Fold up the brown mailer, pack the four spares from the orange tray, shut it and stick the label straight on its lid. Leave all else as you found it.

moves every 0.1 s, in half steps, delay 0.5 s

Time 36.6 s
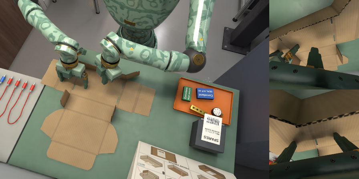C570 R440702327490595469596500471110e398646399 L480685319482596478568497427019e562640327

L521504428513464494500
L520504433511468495500
L511504458505482497500
hold
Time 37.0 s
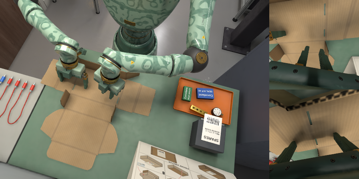C570 R440702327490595469596500471110e398646399 L485684304490598484585500447030e561636326

L498502497
hold
L500510496500498500500
L500542493
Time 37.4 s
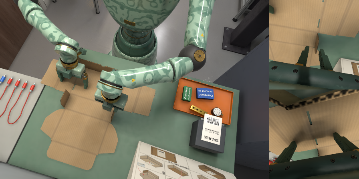C570 R440702327490595469596500471110e398646399 L490685291497600491595500469030e556633325

L499568491
L498554494
hold
hold
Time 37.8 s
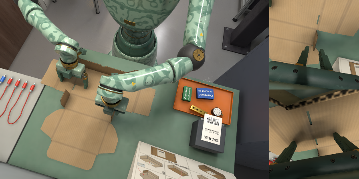C570 R440702327490595469596500471110e398646399 L490685290497599490595500470030e556633325

L499502498500500500495
L498504497
L498504497500500500495
hold
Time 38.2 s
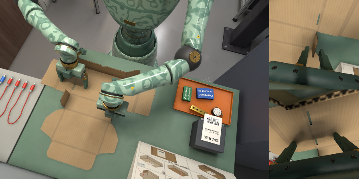C570 R440702327490595469596500471110e398646399 L490694289497600491595500470030e555637327

L499502498500500500495
hold
L499502498502500499495
hold
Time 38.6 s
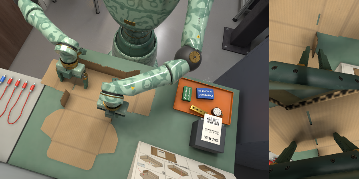C570 R440702327490595469596500471110e398646399 L490694289497599490595500470021e556638327

L498502497500500500497
hold
L500504496500500500497
hold
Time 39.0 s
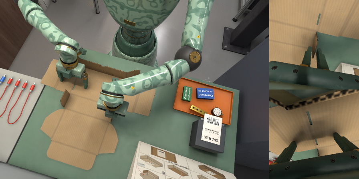C570 R440702327490595469596500471110e398646399 L490694289497599490595500470011e556638327

L502504496
hold
hold
L506498506499500498505
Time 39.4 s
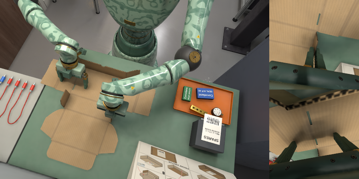C570 R440702327490595469596500471110e398646399 L490694289497599490595500470002e556638327

L508490516494500499500
L511486529494500499500
L512486537496502500500
L513492544496502500500
R497532502 L514498548497502499500
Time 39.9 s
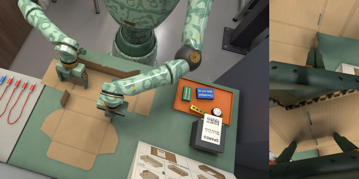C570 R440702327490595469596500471110e398646399 L490694290496599490596501471002e557638327

L512506549498502501500
L512514549498504501500
L512524549499504498500
L510534546499504498505
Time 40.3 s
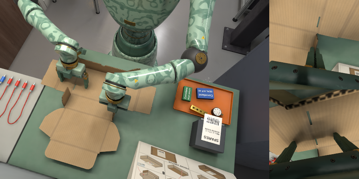C570 R441702327491595469597500474110e398646399 L492692295495598482596500472003e565639326

L511544543501504497505
L509548532502502499500
R495534503 L505548523502500499500
L504542514499502498500
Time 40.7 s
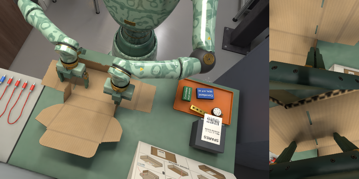C570 R441702327492595469597500475110e398646399 L495691304492596474596501472002e571640327

L500534504
hold
hold
L498520494504500500500
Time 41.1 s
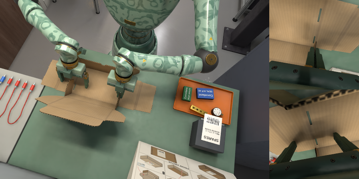C570 R441702327491594468597500475110e398647400 L497695311491595471596500471003e574644329

hold
L501524502
L503528508
L503532512
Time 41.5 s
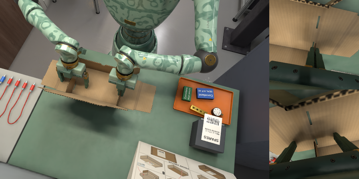C570 R441702327491594468597500474110e398647400 L498698313491595470596500471003e574645329

L500532512
L500526507
hold
hold
